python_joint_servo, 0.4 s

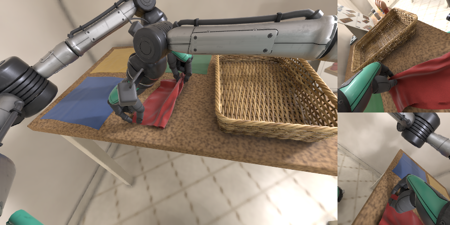R joints 121 -2 -93 85 109 -52 -14, 417 245 820, -1 0 -100, -14 99 0, 4, tips 14 35 124, 15 63 126, 6 44 74, -10 40 66, -21 39 59. L joints 108 47 -75 83 106 -84 -45, 607 181 830, -3 17 -99, -14 97 17, 0, tips 16 -53 122, 15 -69 125, 6 -46 64, -10 -43 56, -22 -42 51. Torso joints 83. Base. Head 22 28. Camera 242 35 1097, 59 33 -74, 35 -93 -14
right.servo_j([2.118, -0.032, -1.618, 1.491, 1.904, -0.903, -0.249])
right.gripper.move(0.004)
right.move_thumb(0.014, 0.035, 0.124)
right.move_index(0.015, 0.063, 0.126)
right.move_middle(0.006, 0.044, 0.074)
right.move_ring(-0.010, 0.040, 0.066)
right.move_little(-0.021, 0.039, 0.059)
left.servo_j([1.891, 0.819, -1.303, 1.453, 1.844, -1.458, -0.782])
left.gripper.move(0.000)
left.move_thumb(0.016, -0.053, 0.122)
left.move_index(0.015, -0.069, 0.125)
left.move_middle(0.006, -0.046, 0.064)
left.move_ring(-0.010, -0.043, 0.056)
left.move_little(-0.022, -0.042, 0.051)
torso.move(0.083)
base.move(0.000, 0.000, 0.000)
head.move(0.386, 0.488)

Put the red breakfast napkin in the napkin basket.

right.servo_j([2.119, -0.033, -1.587, 1.482, 1.898, -0.935, -0.245])
right.gripper.move(0.006)
right.move_thumb(0.014, 0.032, 0.125)
right.move_index(0.015, 0.062, 0.126)
left.servo_j([1.893, 0.819, -1.303, 1.453, 1.844, -1.459, -0.781])
left.move_thumb(0.016, -0.059, 0.120)
left.move_index(0.016, -0.062, 0.123)
left.move_middle(0.006, -0.045, 0.063)
left.move_ring(-0.011, -0.043, 0.056)
left.move_little(-0.021, -0.041, 0.052)
head.move(0.385, 0.488)
